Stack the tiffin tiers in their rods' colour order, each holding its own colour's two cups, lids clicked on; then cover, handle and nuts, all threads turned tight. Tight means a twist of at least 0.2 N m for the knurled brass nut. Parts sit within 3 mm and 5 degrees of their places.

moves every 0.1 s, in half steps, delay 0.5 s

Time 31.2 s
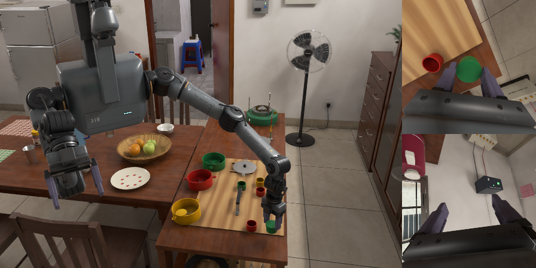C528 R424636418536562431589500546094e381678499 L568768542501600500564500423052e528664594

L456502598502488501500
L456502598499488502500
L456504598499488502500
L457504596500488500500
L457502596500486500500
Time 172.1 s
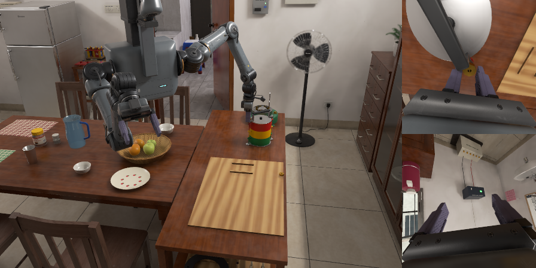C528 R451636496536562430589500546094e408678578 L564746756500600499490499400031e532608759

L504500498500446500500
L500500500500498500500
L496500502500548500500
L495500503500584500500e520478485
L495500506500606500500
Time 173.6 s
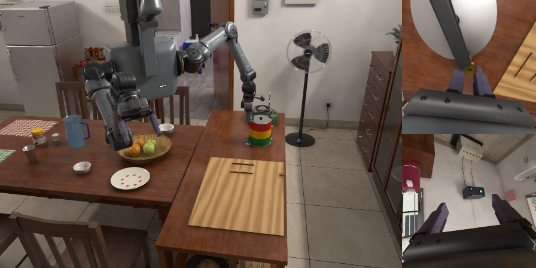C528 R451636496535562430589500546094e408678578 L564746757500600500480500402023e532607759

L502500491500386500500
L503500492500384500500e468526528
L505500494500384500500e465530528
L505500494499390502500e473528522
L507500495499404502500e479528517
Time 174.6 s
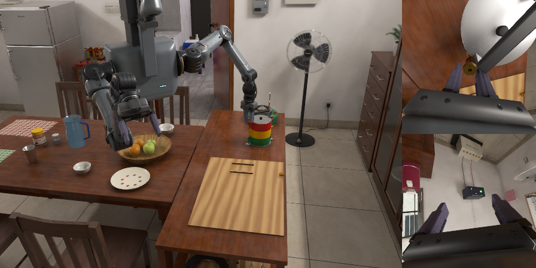C528 R451636496536562430589500546094e408678578 L565746754500600500583499445031e523615767

L500500500500506500500
L498500499500518500500
L496500502500552500500
L493500505500586500500
L495500506501604498500e522474482
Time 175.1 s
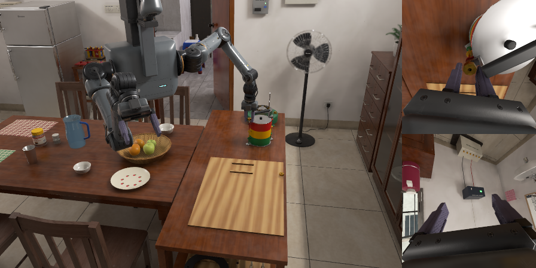C528 R451636496536562430589500546094e408678578 L566746754500600499595500468031e521617768

L497500508501612498500e523476480
L498500509500616500500e530476475
L501500508500616500500e532478472
L504500508500610500500
L503500505500596500510
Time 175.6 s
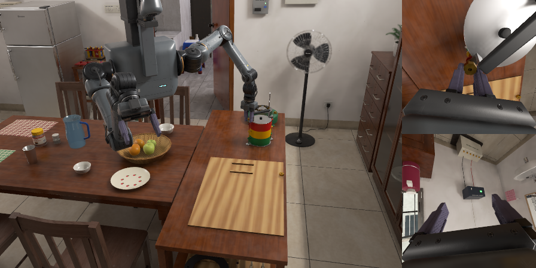C528 R451636496536562430589500546094e408678578 L565746754500600499576500435023e525613766

L503500502500554500508
L502500497500502500500
L501500493500452500500e481508518
L498500493500414500500
L498500493500394500500
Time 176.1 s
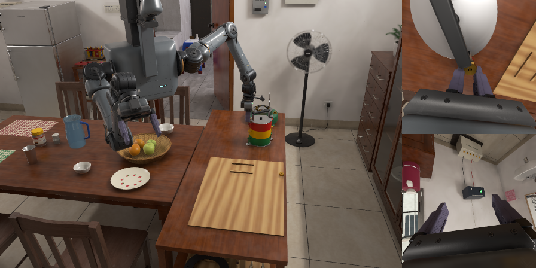C528 R451636496535562430589500546094e408678578 L564746757500600500480500402023e532607759

L502500491500386500500e468522528
L505500491500384500500e468528528
L505500494500384500500e470528525
L507500495500390500500e473530522
L507500495500404500469e480526515
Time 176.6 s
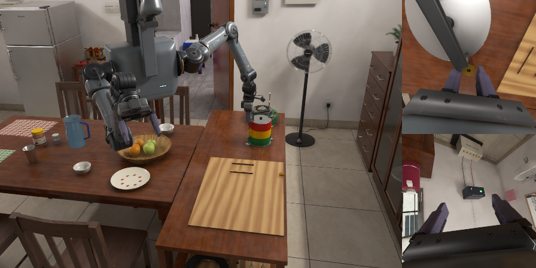C528 R451636496536562430589500546094e408678578 L564746756500600499491500400033e531608760

L502500497500448500500e488514509
L500500500500500500500
L496500502500548500500
L495500503500584500500
L495500506500606500500e526474480
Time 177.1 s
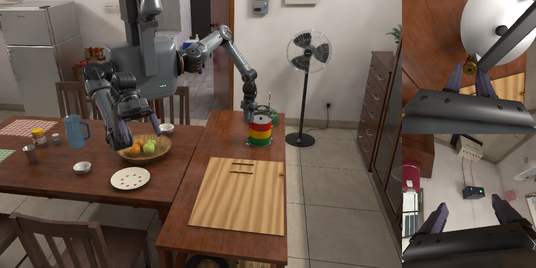C528 R451636496536562430589500546094e408678578 L565746754501600500583499445031e523615767

L497500508500614500500e527476478
L498498509500616500500e530476475
L500498510500616500500e532478472
L501498508500610500500e528480474
L502498507500596500510
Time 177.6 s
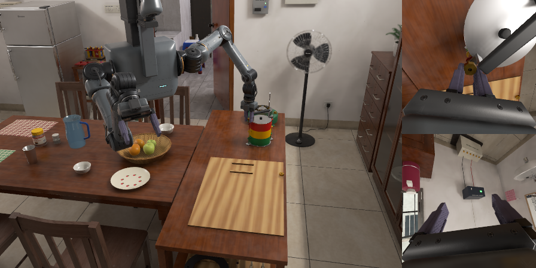C528 R451636496536562430589500546094e408678578 L565746754501600500577499436023e524614766

L503498502500552500508
L501498498500502500500
L498500496500452500500
L497500495500416500500e473514525
L499500492500394500500
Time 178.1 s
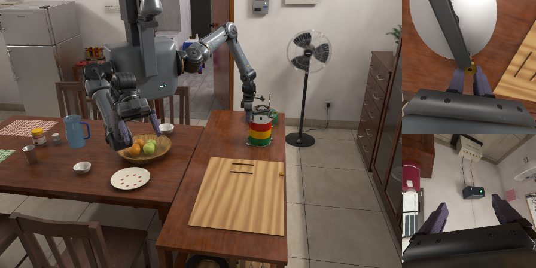C528 R451636496535562430589500546094e408678578 L564746757500600499480499402023e532607759

L502500491502386501500
L505500491502384501500e469524526
L506500492500384500500e469532526
L505500494500390500500e473528522
L505500497500404500469e475528519
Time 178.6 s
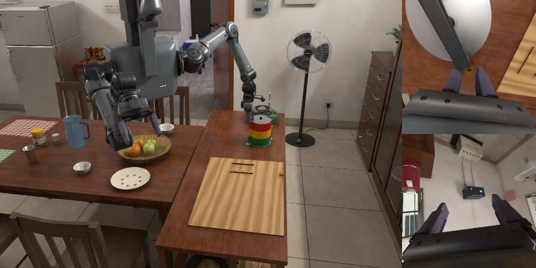C528 R451636496536562430589500546094e408678578 L564746756500600499491499400031e531608760

L504500498500448500500
L500500500500498500500
L498500503500548500500
L495500503500584500500
L495500506500606500500e526474480
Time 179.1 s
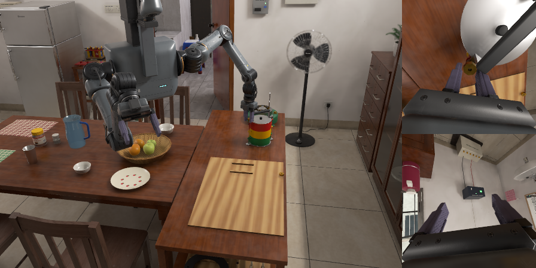C528 R451636496536562430589500546094e408678578 L565746754500600500583500444031e523615766

L497500508500614500500e529474477
L498500509500616500500e531474474
L500500510500616500500e532478472
L501500508500610500500e532482472
L502500507500596500510
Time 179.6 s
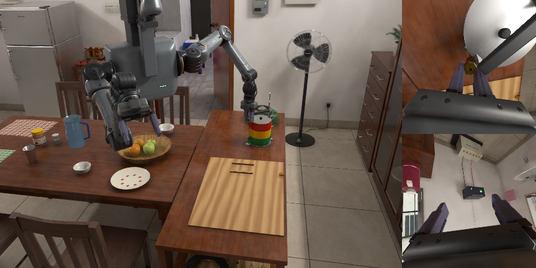C528 R451636496536562430589500546094e408678578 L565746754500600500577499436023e524614766

L503500502500552500508
L501500498500502500500
L499500494500452500500e482508516
L498500493500416500500
L499500492500396500500
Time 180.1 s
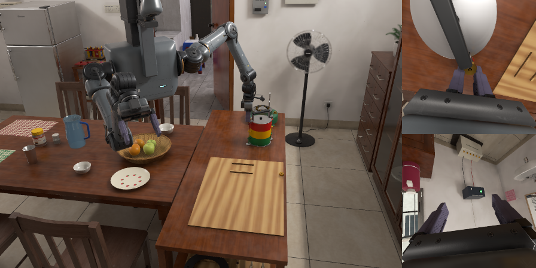C528 R451636496535562430589500546094e408678578 L564746757500600499480499402023e532607759

L502500491502386501500e468520528
L503500492502384501500e468528528
L505500494500384500500e470528525
L507500495500390500500e473528522
L507500495500402500500e479530517
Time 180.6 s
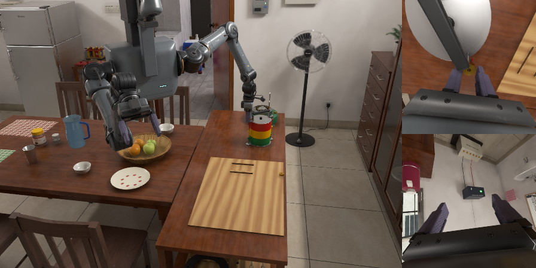C528 R451636496536562430589500546094e408678578 L564746756500600499491499400031e531608760

L504500498500440500500
hold
L500500500
hold
L500500500500502500469
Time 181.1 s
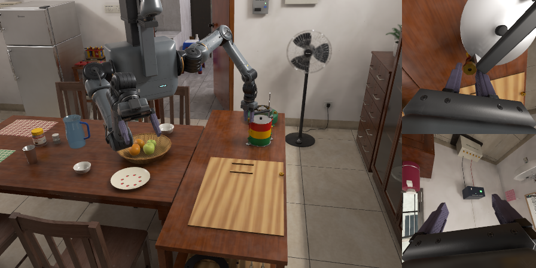C528 R451636496536562430589500546094e408678578 L565746754500600500583499444031e523615767

L500500500500506500500
L500500500500518500500
L496500502500552500500
L492500504500584500500e520476485
L495500506500604500500e522474482
L495500506500614500500e529476477
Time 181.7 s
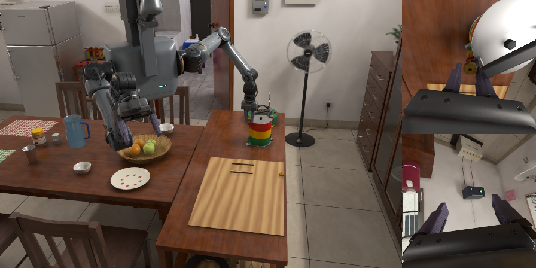C528 R451636496536562430589500546094e408678578 L566746754500600500595499468031e521617768

L498500509500618500500e531474474
L498500509500616500500e532476472
L501500508500610500500e528480474
L502500507500596500510
L503500502500552500508
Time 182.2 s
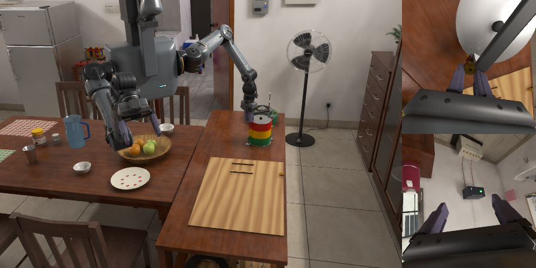C528 R451636496536562430589500546094e408678578 L564746755500600500562500421023e525612765

L501500498500502500500
L499500494500452500500
L499500492500414500500e473512525
L499500492500394500500
L501500493500386500500
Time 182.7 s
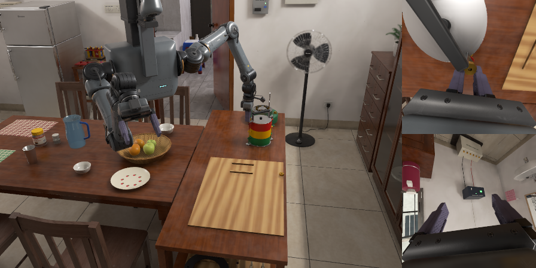C528 R451636496535562430589500546094e408678578 L564746757500600500464500407023e533607758

L503500492500384500500e469526526
L505500491500384500500e465530528
L505500494502390501500e471532523
L507500495502406501469
L504500498500448500500
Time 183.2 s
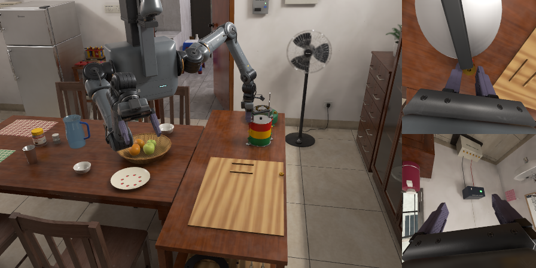C528 R451636496536562430589500546094e408678578 L564746756500600499512499401031e530609761

L502500501500498500500
L498500503500548500500
L495500503500584500500
L493500505500606500500e522472482
L495500506500614500500e525474479
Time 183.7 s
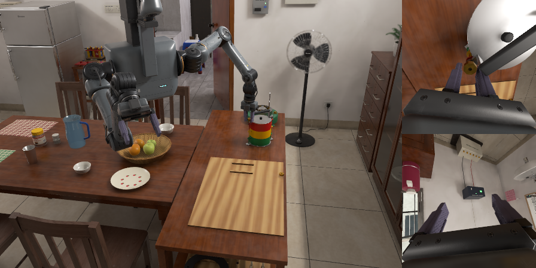C528 R451636496536562430589500546094e408678578 L565746754500600500591500459031e522616767

L497500508500616500500e531474474
L498500509500616500500e532476472
L501500508500612500500e527480475
L502500507500596500510
L503500502500552500508
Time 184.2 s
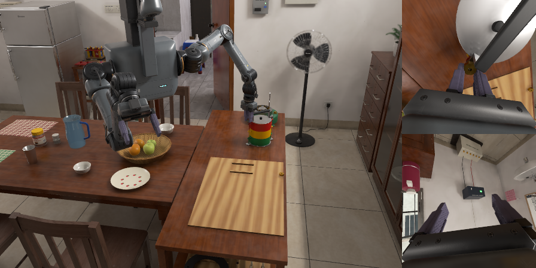C528 R451636496536562430589500546094e408678578 L564746755500600500561500421023e526612765

L501500498500502500500
L499498494500452500500
L498498493500414500500e474512523
L499500492500394500500
L502502491500386500500e472524526
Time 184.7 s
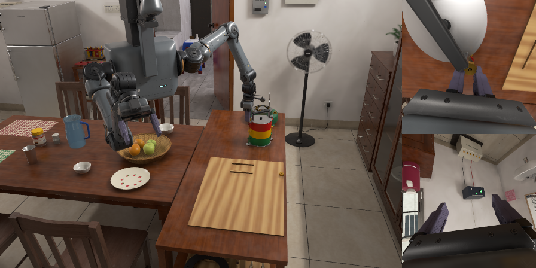C528 R451636496536562430589500546094e408678578 L564746757500600500464500407023e533607758

L503500492500384500500e468528528
L505500494500384500500e470530525
L505500494500390500500e473532522
L507500495500404500469
L504500498499448502500
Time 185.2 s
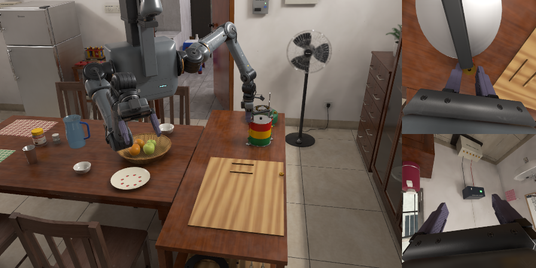C528 R451636496536562430589500546094e408678578 L564746756500600500512500401031e530609761

L502500501500498500500
L498500503500548500500
L495500503500584500500e520476485
L493500505500606500500
L495500506500614500500e529472477
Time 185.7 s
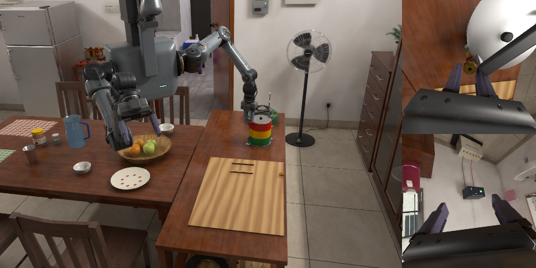C528 R451636496536562430589500546094e408678578 L565746754501600500591499459031e522616768

L497500508500616500500e530476475
L498500509500616500500e532478472
L501500508500610500500e528480474
L502500507500596500510
L502500501500552500508
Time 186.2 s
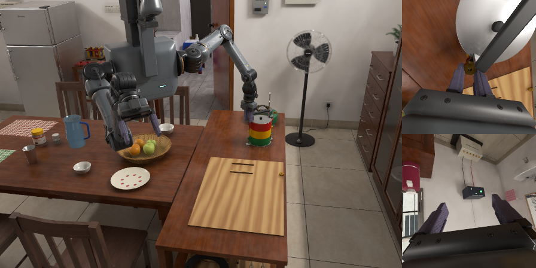C528 R451636496536562430589500546094e408678578 L564746755500600499561499421023e526612765

L501500498500502500500
L499500494500452500500
L499500492500414500500e473512525
L500500490500394500500
L501500493500386500500e468522528
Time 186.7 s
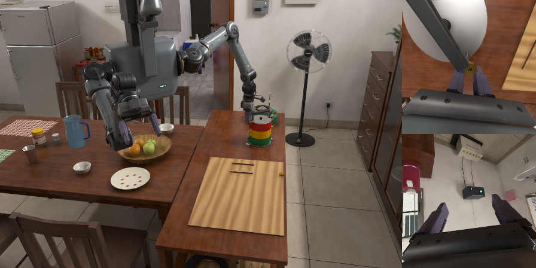C528 R451636496535562430589500546094e408678578 L564746757500600500464499407023e534607758

L502500491502384501500
L503500492502384501500e470528525
L508500493500390500500e471532523
L507500498500402500500e475526519
L504500498500442500500
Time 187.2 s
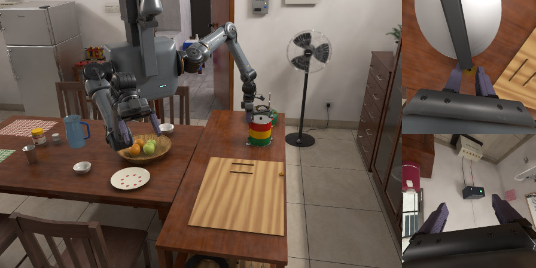C528 R451636496536562430589500546094e408678578 L564746756500600499512499401031e530609761

L501500498500480500500
hold
hold
L500500500500508500469
L500500500500520500500
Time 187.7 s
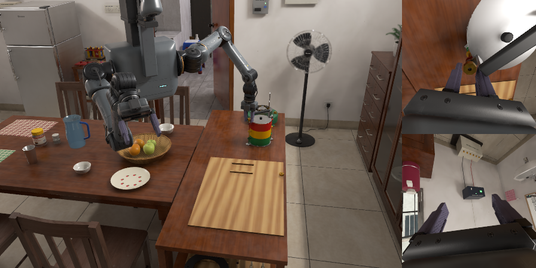C528 R451636496536562430589500546094e408678578 L565746754500600500592500460031e522616767

L496500502500552500500
L495500503500584500500e518478486
L493500505500604500500
L494500508500612500500
L497500508500616500500e526476477
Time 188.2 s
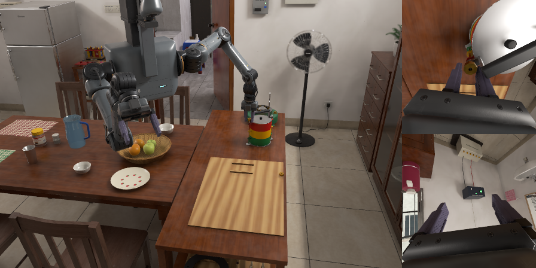C528 R451636496536562430589500546094e408678578 L565746754500600500594500466031e522617768

L498500509500616500500e527480475
L501500508500610500500e528482474
L502500507500596500510
L502500501500552500506
L501498498500504500500
